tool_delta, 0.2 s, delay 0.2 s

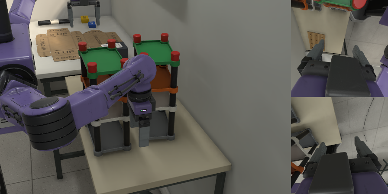R -13 600 856, 0 100 0, 28 0 -96, 94. L -238 408 1342, 0 100 0, -96 0 -28, 94. Base. Camera 821, 1 49 87, 100 -1 0

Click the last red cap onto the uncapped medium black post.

done
